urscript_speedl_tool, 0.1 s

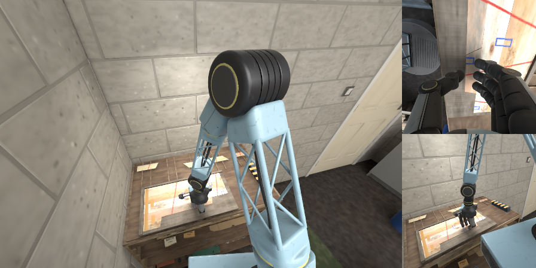R -12 815 428, -3 99 11, -26 -11 96, 19, tips 0 -22 176, 30 20 178, 0 20 178, -30 20 178. Base. Camera 885, 0 61 79, 100 0 0

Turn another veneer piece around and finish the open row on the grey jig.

speedl(in_tool([-0.064, 0.052, -0.020, 0.00, 0.00, 0.00]), a=5)
rq_move(219)
set_thumb([0.000, -0.015, 0.002])
set_index([0.000, 0.009, 0.000])
set_middle([0.000, 0.009, 0.000])
set_ring([0.000, 0.009, 0.000])
set_base([0.000, 0.000, 0.00])
